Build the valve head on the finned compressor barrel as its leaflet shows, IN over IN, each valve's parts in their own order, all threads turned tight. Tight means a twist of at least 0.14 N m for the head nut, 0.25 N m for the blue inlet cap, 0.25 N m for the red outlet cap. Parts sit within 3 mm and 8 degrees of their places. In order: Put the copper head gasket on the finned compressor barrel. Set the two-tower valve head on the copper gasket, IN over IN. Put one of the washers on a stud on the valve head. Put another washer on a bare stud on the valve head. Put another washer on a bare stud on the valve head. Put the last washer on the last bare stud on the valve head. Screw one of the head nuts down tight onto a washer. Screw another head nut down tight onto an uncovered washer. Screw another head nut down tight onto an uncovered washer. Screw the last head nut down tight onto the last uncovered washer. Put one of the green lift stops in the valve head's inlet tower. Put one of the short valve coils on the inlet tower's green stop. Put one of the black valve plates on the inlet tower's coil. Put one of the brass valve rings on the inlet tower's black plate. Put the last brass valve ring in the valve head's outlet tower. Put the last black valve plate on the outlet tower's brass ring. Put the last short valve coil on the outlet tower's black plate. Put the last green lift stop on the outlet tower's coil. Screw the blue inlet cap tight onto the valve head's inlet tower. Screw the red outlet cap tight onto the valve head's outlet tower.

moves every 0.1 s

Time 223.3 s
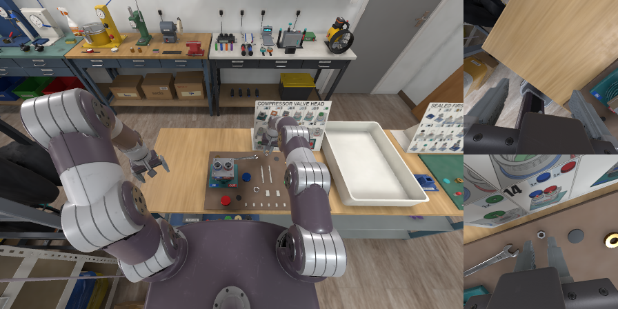C555 R550703399499600499598501482023e548607341 L415664338500600500588500548094e432548302 E500555

R500499500
hold
R500500499500501500500
R500507500500506500500
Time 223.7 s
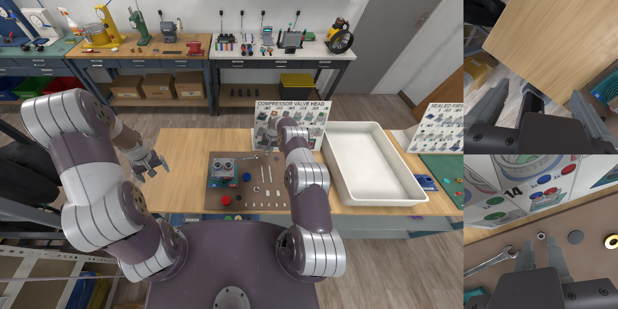C555 R550703399500600499598500482023e548607341 L415664339500600500588500548094e432548303 E500555

R501513501501511500500
R501515500501508500500
R500513499
R500510499
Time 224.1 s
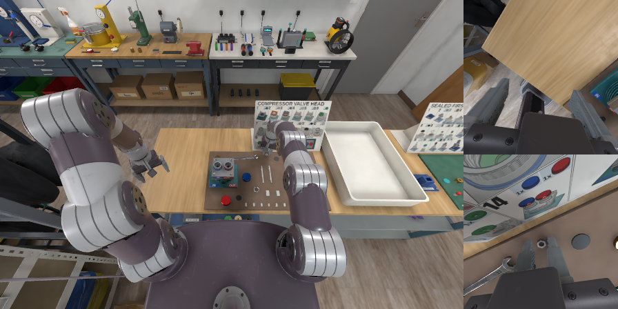C555 R550709399500600500596500471023e548614341 L415664338500600500588500548094e432548303 E500555

R500506499
R500503499
hold
hold
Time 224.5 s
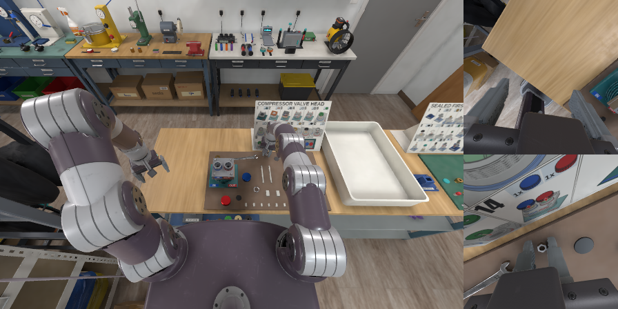C555 R550711400500600500596500471023e548616341 L415664338500600500588500548094e432548303 E500555

hold
hold
hold
R500498499
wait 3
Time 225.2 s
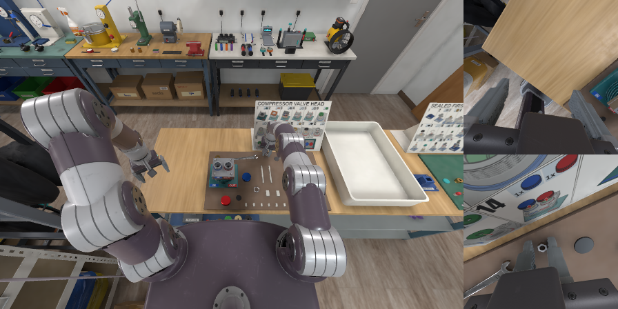C555 R550711400500600500596500471023e548615341 L415664338500600500588500548094e432548303 E500555

R500499498500500500486
hold
hold
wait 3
R496489497
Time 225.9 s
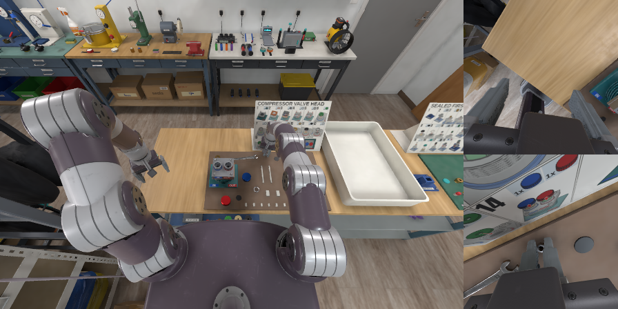C555 R550711399500600500596500471012e548615341 L415664338500600500588500548094e432548303 E500555

R490478495
R478472491
R467471487
R459473484
